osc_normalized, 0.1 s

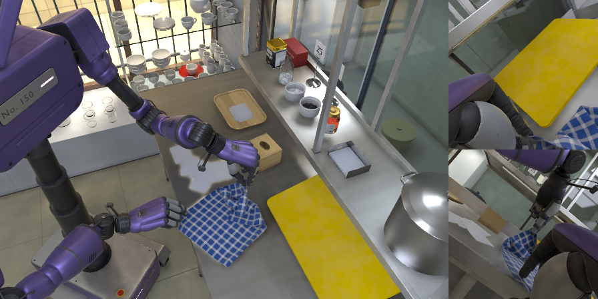R 563 133 6, 45 44 -78, 55 55 63, 28, tips 27 43 218, 26 120 220, 11 76 129, -17 70 116, -37 68 104. L 814 353 148, 14 6 -99, -90 -41 -16, 0, tips 27 -65 219, 29 -88 219, 11 -79 110, -18 -75 98, -39 -73 89. Camera 1171 -641 1476, -29 62 -73, 91 42 -1

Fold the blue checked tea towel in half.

[0.012, 0.004, 0.002, 0.000, 0.000, 0.000, 0.66, 0.000, 0.000, 0.000, 0.000, 0.000, 0.000, 0.000, 0.000, 0.000, 0.000, 0.000, 0.000, 0.000, 0.000, 0.000, 0.000, 0.000, 0.000, 0.000, 0.000, 0.000, 1.00, 0.000, 0.000, 0.000, 0.000, 0.000, 0.000, 0.000, 0.000, 0.000, 0.000, 0.000, 0.000, 0.000, 0.000, 0.000]
